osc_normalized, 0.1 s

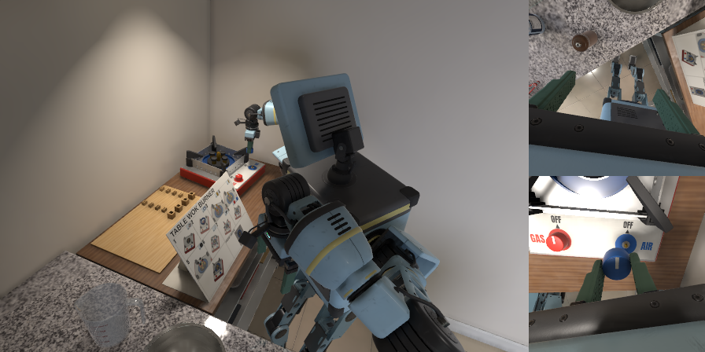R -27 -737 1075, -1 0 -100, -58 -81 0, 36. L 325 166 1287, 0 0 -100, 0 -100 0, 110. Base. Camera 591 544 1825, -42 -73 -54, -90 43 10

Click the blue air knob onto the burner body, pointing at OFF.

[0.000, 0.000, 0.000, 0.000, 0.000, 0.000, 1.00, 0.000, 0.000, 0.000, 0.000, 0.000, 0.000, -1.00, 0.001, 0.000, -0.025]
